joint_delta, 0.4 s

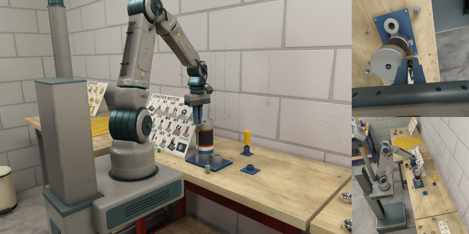R joints -27 14 -17 120 6 47 -76, 456 86 206, 0 0 -100, -99 12 0, 9. Torso joints 580. Base. Camera -403 -743 500, 64 73 -22, 74 -67 -3

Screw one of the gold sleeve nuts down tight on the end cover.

R471503468500511500711491
